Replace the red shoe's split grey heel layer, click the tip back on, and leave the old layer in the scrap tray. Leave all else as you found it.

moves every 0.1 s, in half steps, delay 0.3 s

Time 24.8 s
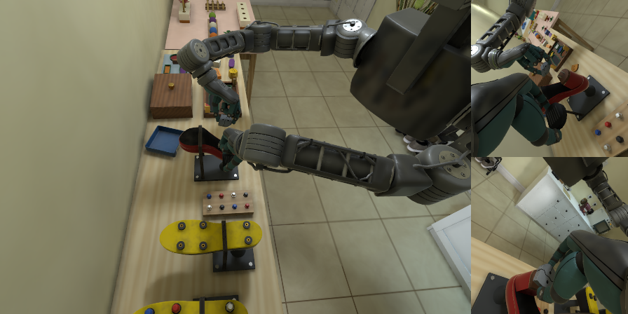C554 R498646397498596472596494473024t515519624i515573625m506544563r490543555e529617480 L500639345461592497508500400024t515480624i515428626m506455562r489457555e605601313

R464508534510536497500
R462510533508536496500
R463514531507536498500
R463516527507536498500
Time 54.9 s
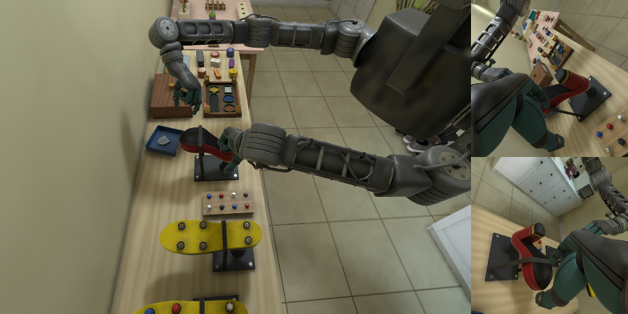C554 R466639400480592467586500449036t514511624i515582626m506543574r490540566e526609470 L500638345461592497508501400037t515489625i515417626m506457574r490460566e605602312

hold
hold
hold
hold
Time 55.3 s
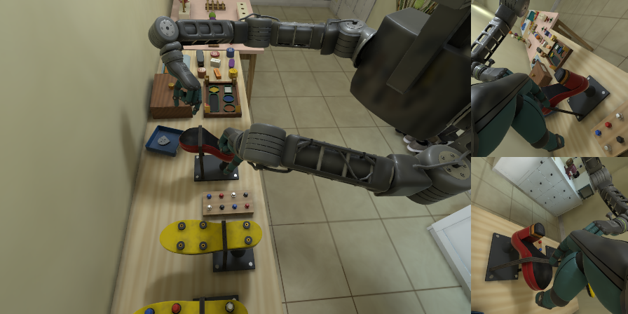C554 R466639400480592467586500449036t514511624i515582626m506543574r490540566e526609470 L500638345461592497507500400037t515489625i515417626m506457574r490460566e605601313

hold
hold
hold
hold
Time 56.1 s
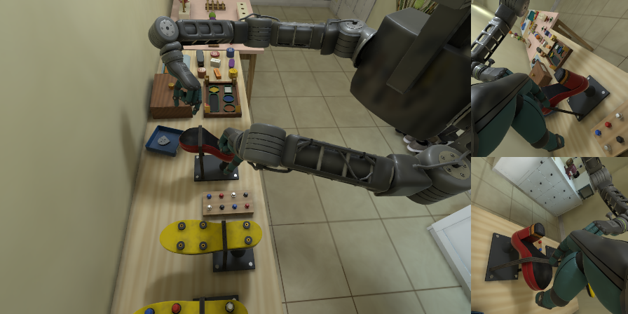C554 R466639400480592467586500449036t514511624i515582626m506543574r490540566e526609470 L500638345461592497507500400037t515489625i515417626m506457574r490460566e605601313

done
